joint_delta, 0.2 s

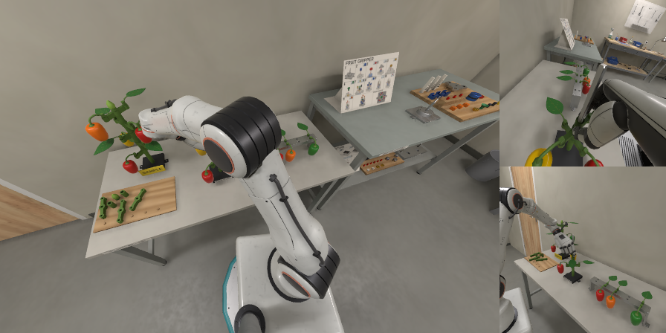R joints -44 29 90 -72 101 125, 584 261 229, 35 -6 -93, -3 -100 6, 11, tips 21 42 177, 22 87 178, 10 63 89, -14 60 80, -31 59 72. Torso joints 463. Base. Camera 15 151 801, 60 -6 -80, -9 -100 0

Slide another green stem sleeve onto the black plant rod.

R499497500499504497507t500496500i499506500m500500503r500499502l500499502 B500500500
